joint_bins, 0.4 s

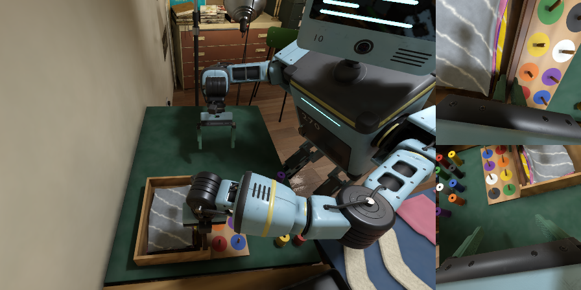R joints 96 49 -56 120 83 -75 -4, 491 -128 101, 20 53 -83, 93 -36 0, 110. L joints 123 15 -95 58 95 -85 -68, 647 108 39, -2 -6 -100, -93 37 0, 12. Torso joints 318. Base. Camera 760 344 643, -36 -61 -70, -89 45 6

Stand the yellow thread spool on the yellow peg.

128 128 128 128 128 128 128 255 130 128 129 129 129 125 129 61 128 128 128 128
